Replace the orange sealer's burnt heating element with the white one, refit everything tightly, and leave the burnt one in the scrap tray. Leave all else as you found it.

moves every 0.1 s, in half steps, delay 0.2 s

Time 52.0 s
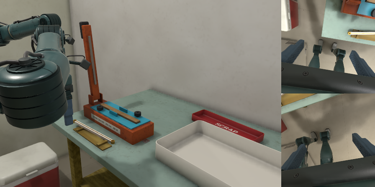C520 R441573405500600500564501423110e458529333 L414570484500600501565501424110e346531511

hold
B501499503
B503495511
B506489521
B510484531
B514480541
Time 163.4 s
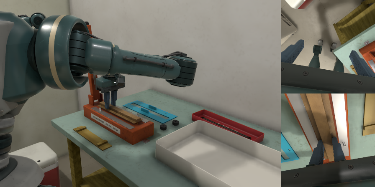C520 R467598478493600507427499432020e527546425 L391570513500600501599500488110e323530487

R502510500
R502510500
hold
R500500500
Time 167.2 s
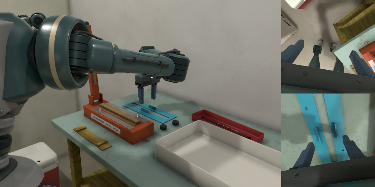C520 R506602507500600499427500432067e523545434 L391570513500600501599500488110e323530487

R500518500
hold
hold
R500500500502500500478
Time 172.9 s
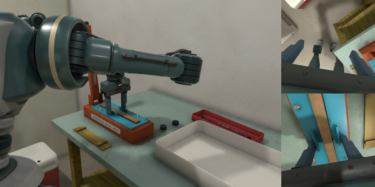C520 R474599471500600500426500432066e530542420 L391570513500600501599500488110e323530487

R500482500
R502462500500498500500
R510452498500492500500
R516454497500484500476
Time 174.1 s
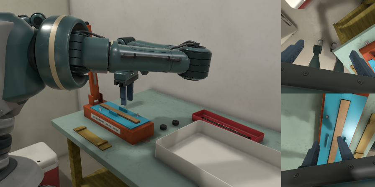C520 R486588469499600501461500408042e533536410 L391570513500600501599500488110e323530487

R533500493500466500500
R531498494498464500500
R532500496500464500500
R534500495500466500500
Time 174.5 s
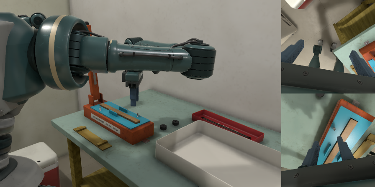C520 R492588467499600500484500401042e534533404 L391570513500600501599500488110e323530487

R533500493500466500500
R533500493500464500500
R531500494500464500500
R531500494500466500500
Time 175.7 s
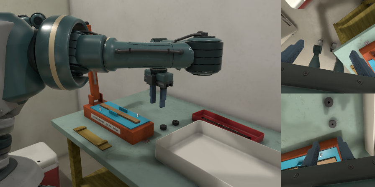C520 R515589463499600499563500422042e534527391 L391570513500600501599500488110e323530487

R522532496500478500500
R512538498500486500500
R504526499
hold
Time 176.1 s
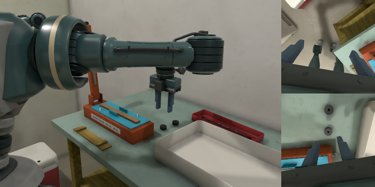C520 R521594462499600499577500437042e534526389 L391570513500600501599500488110e323530487

hold
hold
R498520500500500500495
R498542500
R498554500
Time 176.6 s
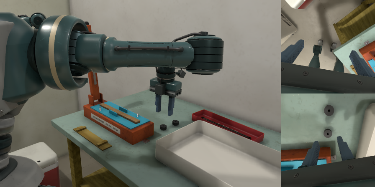C520 R521597462499600499578500438042e534527390 L391570513500600501599500488110e323530487

R500556500502500500500
R500546500
R500532498
R500514500
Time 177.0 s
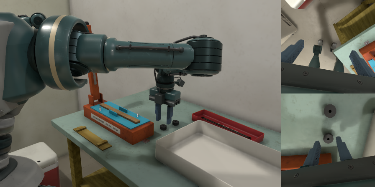C520 R521607462499600500578500438037e534529392 L391570513500600501599500488110e323530487

R500504500
hold
R500500500500500500480
hold
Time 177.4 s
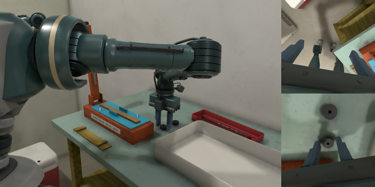C520 R521612462500600500578500438037e534530393 L391570513500600501599500488110e323530487

hold
hold
hold
hold
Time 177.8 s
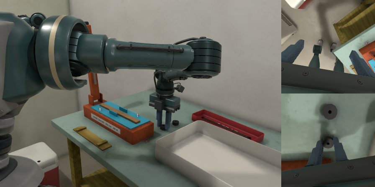C520 R521612462500600500578500438025e534530393 L391570513500600501599500488110e323530487

R500486500500500500490
R500468500
R500450500
R500434502
R500416502
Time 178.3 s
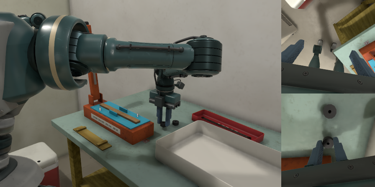C520 R521607462500600500578500438025e534529392 L391570513500600501599501488110e323530487

R494410501498496500500
R476434505498484500500
R457464510500472500500
R447486512500464500500
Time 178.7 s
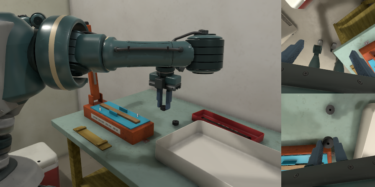C520 R520589462499600500580501440025e534526389 L391570513500600501599501488110e323530487

R447496510500464500500
R447500512500466500500
R447502512500466500500
R449502510500466500500
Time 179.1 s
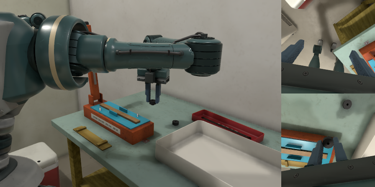C520 R508586465500600500593500463025e534528393 L391570513500600501599501488110e323530487

R449500510500464502500e499512537
R447500512500464502500e498512539
R447500512500466500500e498510541
R447500510500466500500e494514544
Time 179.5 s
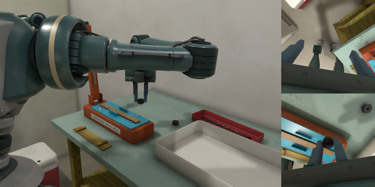C520 R497586467499600500599500489025e534532401 L391570513500600501599501488110e323530487

R449500510500466500500
R449500510500466500500
R447500512500464502500
R447500512500464502500
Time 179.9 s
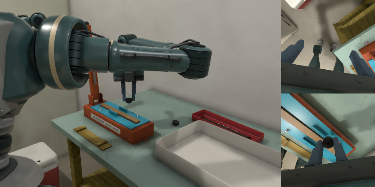C520 R485586470500600500599500516025e533535410 L391570513500600501599501488110e323530487

R447500512500466500500
R447500510500466500500
R449500510500466500500
R449500512502464500500
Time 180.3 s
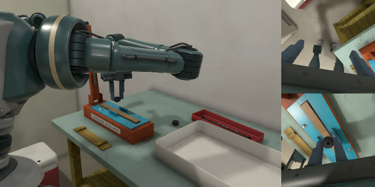C520 R473586472500600500591500542025e530539421 L391570513500600501599501488110e323530487

R449502512502466500500
R449506510500468502500
R457512509500470502500
R474526505500482500500
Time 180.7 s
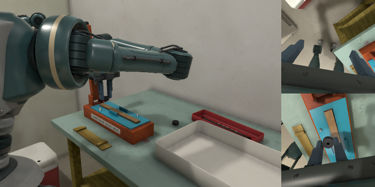C520 R462586475500600500577500564025e525542432 L391570513500600501599501488110e323530487

R492536502
R500524500
hold
R500500500
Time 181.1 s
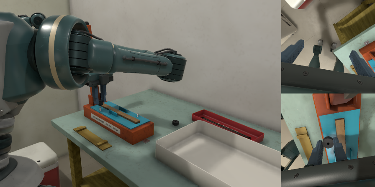C520 R457592475500600500569500572025e521545437 L391570513500600501599501488110e323530487

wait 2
R500502500
R500506500
R500508498
R500508498500498500500
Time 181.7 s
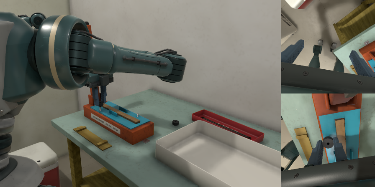C520 R457593476500600500569500572025e522546437 L391570513500600501599500488110e323530487

R500508500
R500506500
R500504500
hold
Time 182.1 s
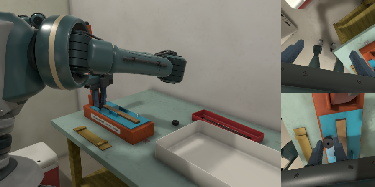C520 R457595475500600500569500573025e522546436 L391570513500600501599500488110e323530487

hold
R500504500
R500508500
R500508500
R500508500
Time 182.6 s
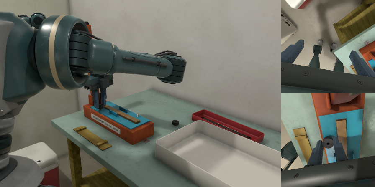C520 R457596475500600500569500573025e522547436 L391570513500600501599500488110e323530487

hold
hold
R500504502500540500500
R500504502500580500500
R500504502500596500500
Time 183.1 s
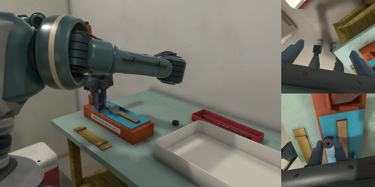C520 R457596475500600500569500573025e521547436 L391570513500600501599500488110e323530487

R500504502500596500500e500502500
R500504502500596500500
R500504502500596500500
R500504502500596500500
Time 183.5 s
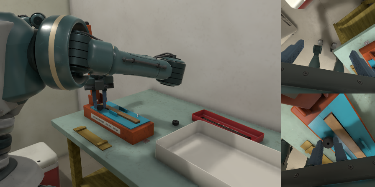C520 R457596475500600500597500525025e521548436 L391570513500600501599500488110e323530487

R500504502500598500500
R500504502500596500500
R500504502500596502500
R500504502500596502500
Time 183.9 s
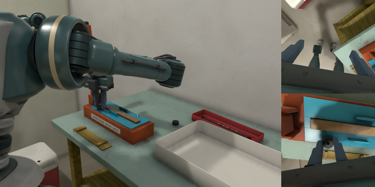C520 R457596475500600500585500447025e521550436 L391570513500600501599500488110e323530487

R500504502500596500500
R500504502502596500500
R500504502502594500500
R500504502502586500500
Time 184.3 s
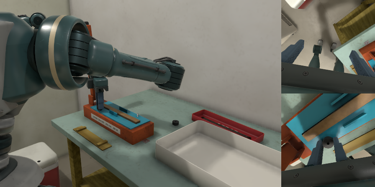C520 R457596475500600499529499404025e520552436 L391570513500600501599500488110e323530487

R500504502502576500500
R500504502502554500500
R500504502502532500510
R500504502502516500508
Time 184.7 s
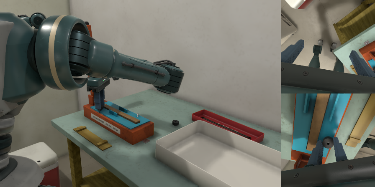C520 R457596475500600500472500404025e519555435 L391570513500600501599500488110e323530487

hold
hold
hold
hold
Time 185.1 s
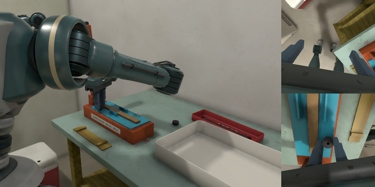C520 R457596475500600500452500412025e519555435 L391570513500600501599500488110e323530487

hold
R500500500
R500498500500494500500
R500500500500460500500
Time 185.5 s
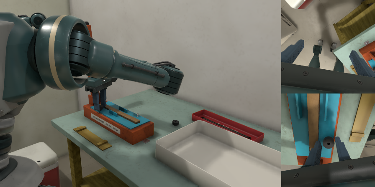C520 R457597476500600500452500412033e519555435 L391570513500600501599501488110e323531487

R500500500500422500500
R500500500500406500500
R500500500500406500500
R500500500500406500500
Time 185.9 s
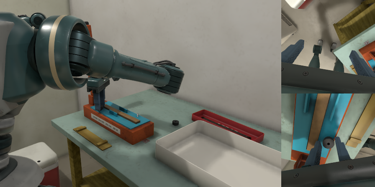C520 R457597475500600500481500402033e520554435 L391570513500600501599501488110e323530487

R500500500500404500500
R500500500500402498500
R500500500500404498500
R500500500500404500500
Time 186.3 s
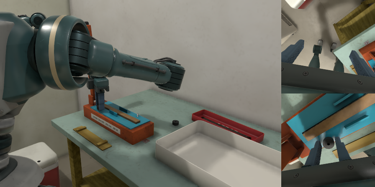C520 R457597475500600500543500410033e520552435 L391570513500600501599500488110e323530487

R500500500500404500500
R500500500500404500500
R500500500498404500500
R500500500500404500500
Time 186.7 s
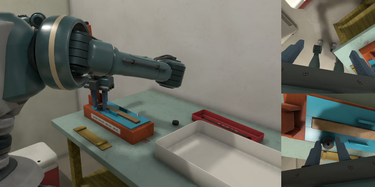C520 R457597476500600500592500462033e521550436 L391570513500600501599501488110e323530487

R500500500500404500500
R500500500500404498500
R500500500500410500500
R500500500500444500500
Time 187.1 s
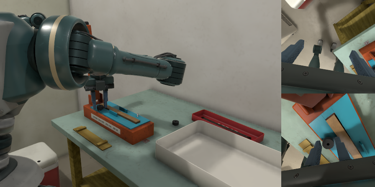C520 R457597475500600500591500542033e521548436 L391570513500600501599501488110e323530487

hold
R500500500500498500500
R500500500500500500478
hold
